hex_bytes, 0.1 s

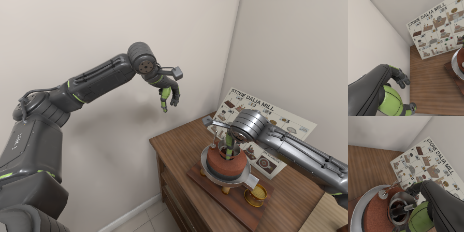R 212 422 375, 2 100 -1, 37 0 93, 74, tips 15 3 125, 24 93 126, 6 91 125, -10 43 56, -22 42 51. L -17 295 477, -1 100 0, -55 -1 -84, 40, tips 15 -19 125, 24 -74 125, 6 -74 125, -10 -40 66, -22 -39 59. Base. Head 28 36. Camera 621, 0 58 81, 100 0 0

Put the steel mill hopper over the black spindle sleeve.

7FE80082E7FA7F680062A800800800800800800800800800800800800800800800800800800800800800962800800800800800800800800800800800800800800800800800800800800
